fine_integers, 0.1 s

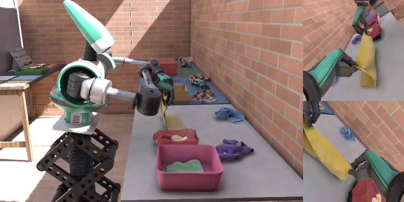R 429 117 160, 8 2 -100, 96 26 8, 0, tips 17 35 125, 22 50 126, 7 49 126, -12 47 121, -28 49 109. L 433 348 156, 15 -29 -95, -46 83 -32, 0, tips 16 -43 124, 22 -53 126, 4 -48 125, -12 -47 122, -28 -49 110. Base. Camera 349 -1437 600, 0 96 -27, 100 0 -2
42903,11665,15983,18792,24525,1061,0,1694,3541,12528,2206,4985,12555,719,4902,12591,-1219,4703,12124,-2752,4927,10929,43308,34757,15567,-7517,29283,-4890,0,1613,-4261,12433,2213,-5292,12646,397,-4844,12473,-1245,-4680,12175,-2803,-4887,10967,0,0,0

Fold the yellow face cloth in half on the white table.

41981,11592,15148,18817,24540,1093,0,2037,7587,10414,1790,2728,11446,482,3754,11916,-1216,4686,12115,-2754,4974,10925,42384,34922,14822,-7647,29278,-4700,0,1997,-7913,10343,1835,-2708,11412,515,-3905,11956,-1243,-4730,12172,-2796,-4884,10968,-1,-1,1
